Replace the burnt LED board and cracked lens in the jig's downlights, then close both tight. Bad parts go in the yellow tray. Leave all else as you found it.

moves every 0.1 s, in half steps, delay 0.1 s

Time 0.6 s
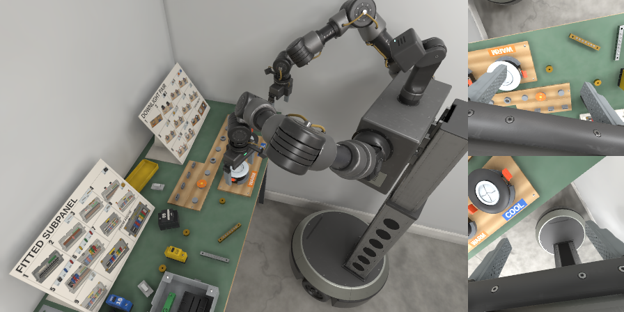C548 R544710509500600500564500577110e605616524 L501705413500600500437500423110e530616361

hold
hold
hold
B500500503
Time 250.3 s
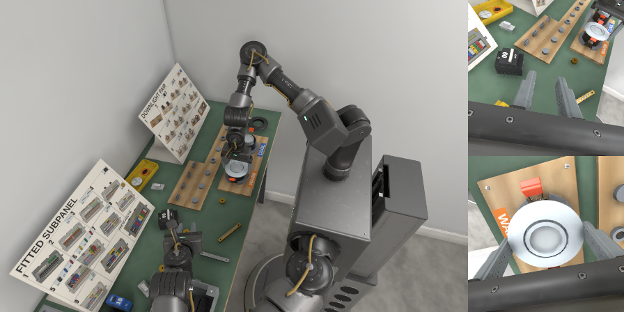C548 R497747452499600500404499528100e514646502 L457720371494554584600500507030e468682250

R500486500
hold
hold
hold
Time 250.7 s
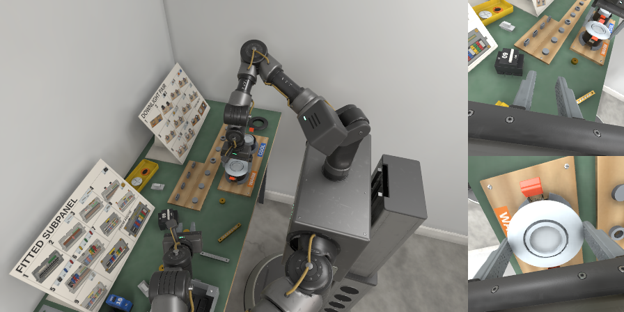C548 R497746452500600500404500528100e514645502 L457719371494554584600500507030e468681250

R500504500
R500510500
R502510500e496502499
R500504500500500500510
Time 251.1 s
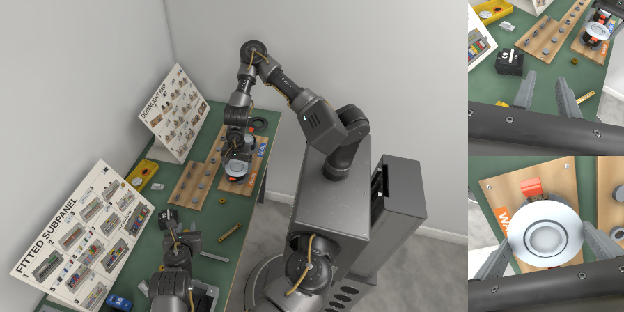C548 R497747452500600500404500528100e514646502 L457720371494554584600500507030e468681250

hold
hold
hold
R502496502500502500500
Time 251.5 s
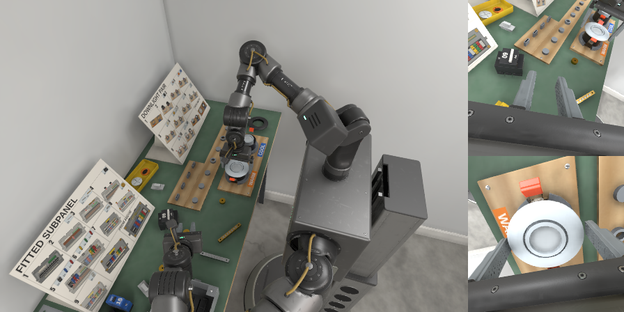C548 R497748452500600500404500528110e514646501 L457720371494554584600500507030e468681250

R501474504500510500500
R504452511500520500500
R516448543500530500500
R530458580500536500500
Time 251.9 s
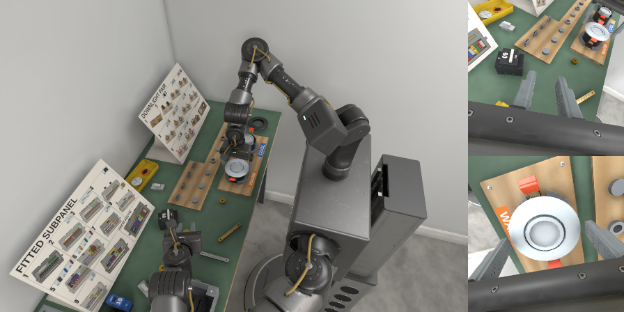C548 R498741454500600500407500537110e520641505 L457720371494554584600500507030e468681250

R538478605500538500500e610496576
R539492615500538500500e612512572
R538500617500538500500e615524566
R537500613500536500500e614530558
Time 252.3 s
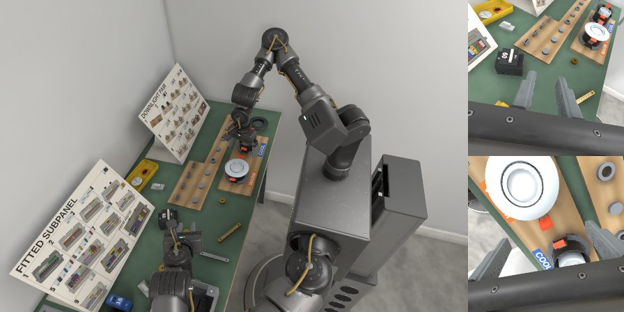C548 R505737475499600500420500560110e543643520 L457719371494554584600500507030e468681250

R539500613500536500500e614534548
R539500615502536498500
R540502618502536498500
R539500615502536500500
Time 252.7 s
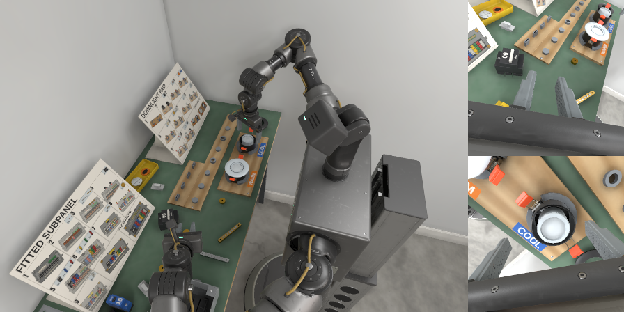C548 R513737498500600499438500578110e565650528 L457720371494554584600500507030e468681250

R539500615502536500500
R538500617502536500500e569534509
R537500615502536498500e556522505
R533500610502534498500e542508501
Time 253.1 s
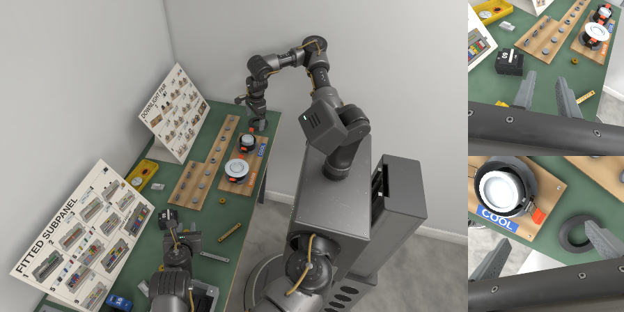C548 R521737521499600499459501591110e581658531 L457720371494554584600500507030e468681250

R527506587502528498500e528508500
R521512562502520500500e516512500
R511510532
hold
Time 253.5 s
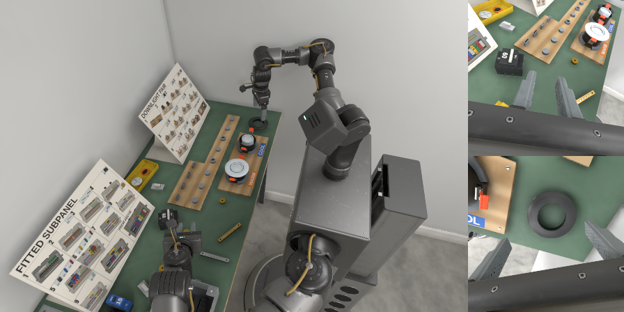C548 R526739537499600499476501597110e585660531 L457720371494554584600500507030e468681250

R500500502502500498500
hold
hold
hold
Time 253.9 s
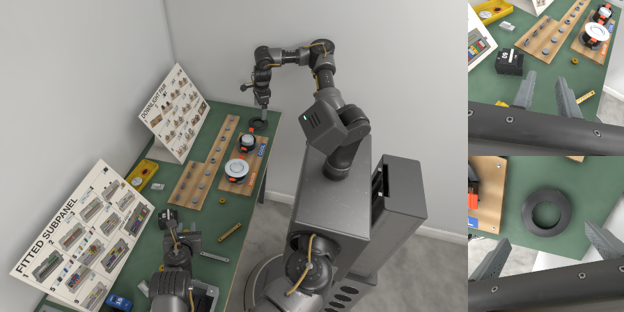C548 R526739537500600500476500597110e585660531 L457720371494554584600500507030e468681250

hold
R498522500
R494546499e493524505
R494566501e491530505
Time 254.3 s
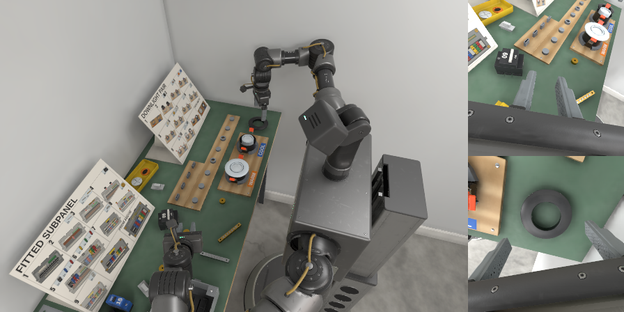C548 R526744537500600500476500597110e584662531 L457719371494554584600500507030e468681250

R495572503e489532504
R498562502e491532505
R498546500e495524503
R500536500e498516502
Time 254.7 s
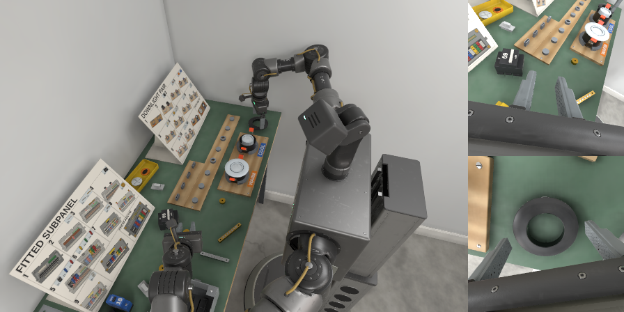C548 R525756538500600500476500597110e581667532 L457719371494554584600500507030e468681250

R498528500e500518502
R498516500
hold
R500500500
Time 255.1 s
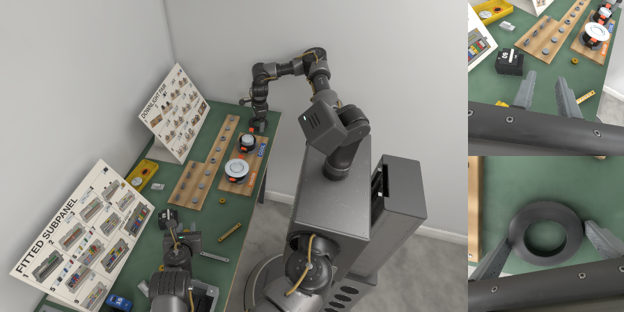C548 R525760538500600500476500597110e581670532 L457720371494554584600500507030e468681250

R500498498500500500460
R500500500500500500460
R500500500500500500460
R500500500500500500490
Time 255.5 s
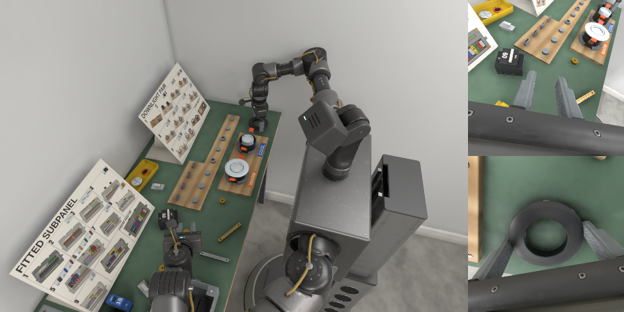C548 R525760537500600500476500597102e581670532 L457720371494554584600500507030e468681250

R502500500500500500490
R500500500500500500490
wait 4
R502482500500494500500
R502462500500488500500
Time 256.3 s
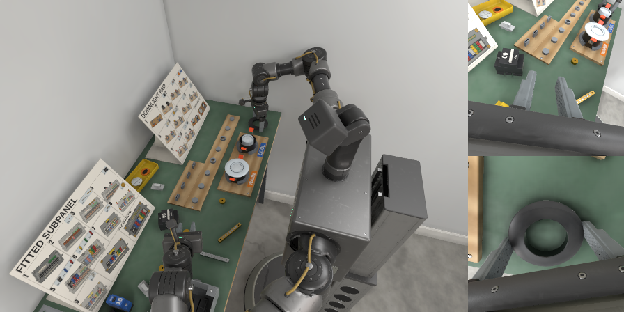C548 R525760537500600500476500597102e581670532 L457720371494554584600500507030e468681250

R500436498500478500500
R499418496500468500500e509474497
R494412487500458500500e505450495
R492416474500452500500e495434491
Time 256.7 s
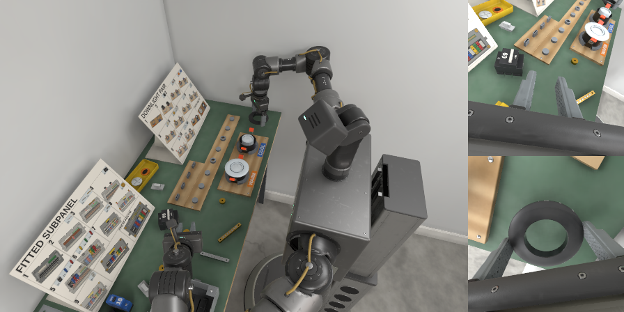C548 R525747537499600500459500591102e583665532 L457720371494554584600500507030e468681250

R484438449502448498500e485438492
R474468419502446498500e469452493
R465492397500444500500e455462493
R461500389498444500500e443462491
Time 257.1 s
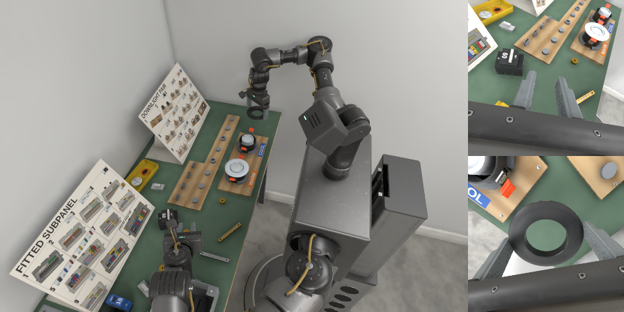C548 R521736525500600501429499570102e578654530 L457719371494554584600500507030e468681250

R459500386498446500500e427458485
R461500387498448500500e420462481
R466508404498456500500e427484487
R475518427498468502500e441502491
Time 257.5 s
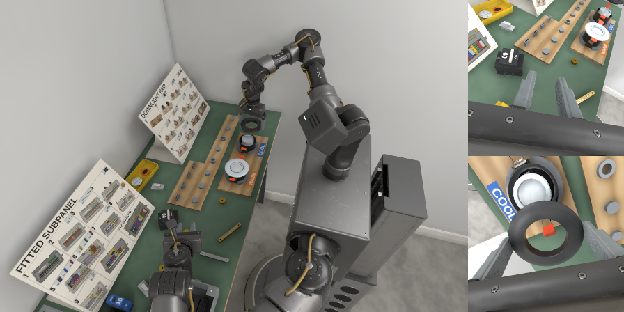C548 R513736503500600501408500539102e562647527 L457720371494554584600500507030e468681251

R486526461498482502500
R494530485
R498522498
hold
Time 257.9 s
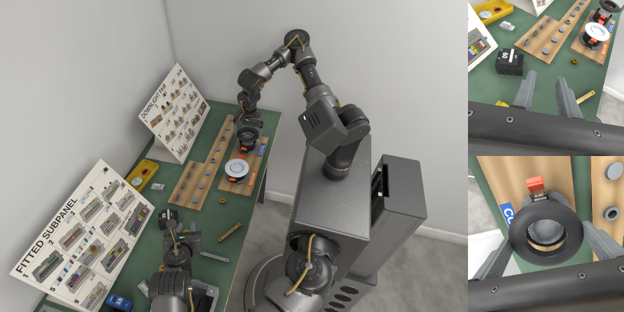C548 R510741496500600500404500528102e557649526 L457720371494554584600500507030e468681250

hold
hold
hold
R500500500
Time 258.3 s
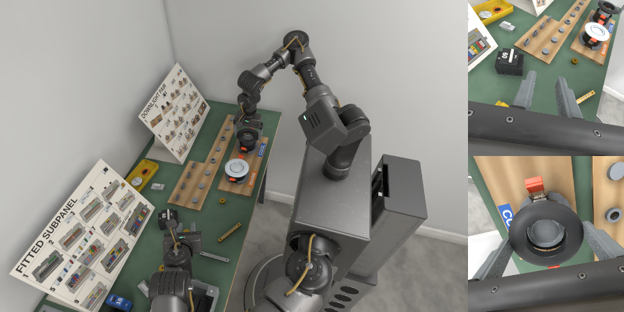C548 R510742496499600500404499528102e557649526 L457720371494554584600500507030e468681250

hold
R500502498
R500512498
R500520498e493520503
R500524498e491524503
R500522500e493524503
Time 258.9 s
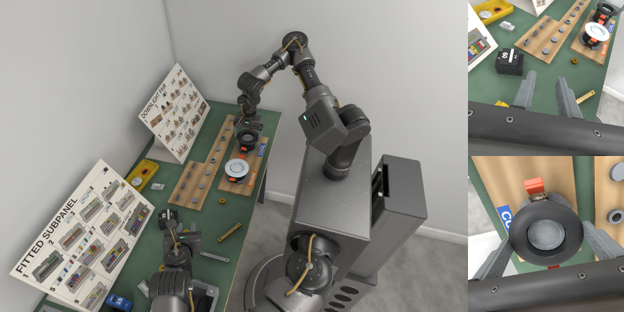C548 R510745495500600500404500528102e556652527 L457720371494554584600500507030e468681250

R500518500
R500516500
R500524500500500500500
R502528500
